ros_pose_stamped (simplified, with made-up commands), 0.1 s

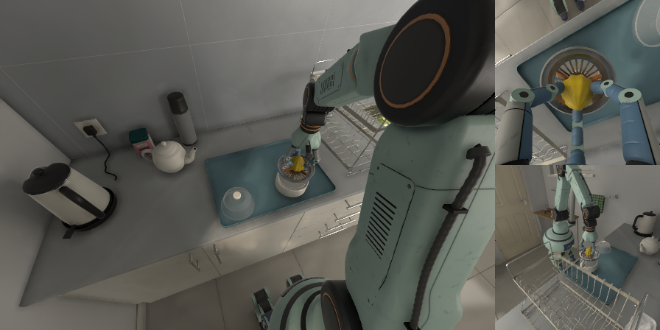R 402 -137 160, -1 2 -100, 84 55 0, 46, tips 0 -31 146, 27 15 146, -27 16 146. Base. Camera 45 185 675, 60 -21 -77, -33 -95 0
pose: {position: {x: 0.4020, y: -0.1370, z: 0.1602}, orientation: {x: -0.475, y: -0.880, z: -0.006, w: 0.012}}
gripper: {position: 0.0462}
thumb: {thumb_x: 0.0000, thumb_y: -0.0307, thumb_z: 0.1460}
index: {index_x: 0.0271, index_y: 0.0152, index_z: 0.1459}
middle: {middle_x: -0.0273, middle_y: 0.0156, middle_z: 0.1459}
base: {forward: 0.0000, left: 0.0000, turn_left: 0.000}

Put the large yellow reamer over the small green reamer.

pose: {position: {x: 0.4020, y: -0.1370, z: 0.1538}, orientation: {x: -0.475, y: -0.880, z: -0.006, w: 0.011}}
gripper: {position: 0.0312}
thumb: {thumb_x: 0.0000, thumb_y: -0.0216, thumb_z: 0.1434}
index: {index_x: 0.0153, index_y: 0.0088, index_z: 0.1415}
middle: {middle_x: -0.0156, middle_y: 0.0089, middle_z: 0.1415}
base: {forward: -0.0001, left: 0.0002, turn_left: 0.000}
